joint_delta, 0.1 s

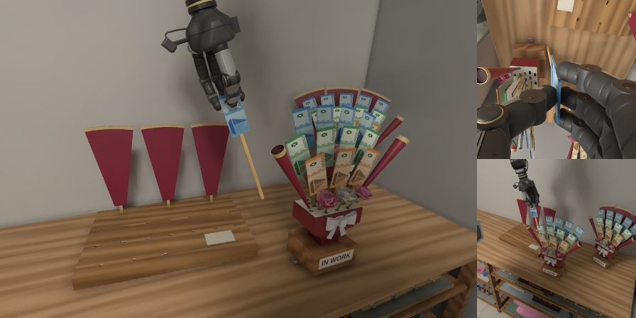R joints -10 43 -8 101 -19 42 25, 727 -45 428, -4 -32 -95, 99 -12 -1, 0, tips 0 -10 175, 30 8 177, 0 10 178, -30 8 177. Torso joints 822. Base. Camera 188 232 490, 82 -47 -33, -49 -87 3

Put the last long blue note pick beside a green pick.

R503484480541466495502500t500513493i500494497m500490496r500493497 B500500500
